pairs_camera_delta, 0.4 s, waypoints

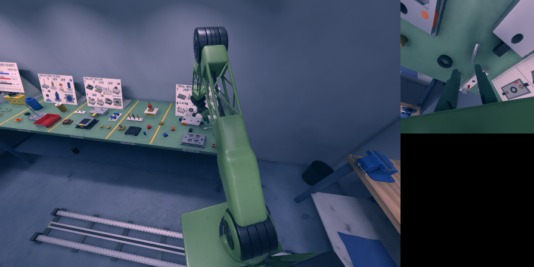R 59 -101 1158, 31 67 68, -55 -46 70, 32. Base. Camera 858, 0 -69 -72

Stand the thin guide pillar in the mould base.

position x=+5 y=+9 z=+28 rotation rx=+13.0 ry=+22.3 rz=+9.0 | base forward=+0 left=+0 turn_left=+0.0
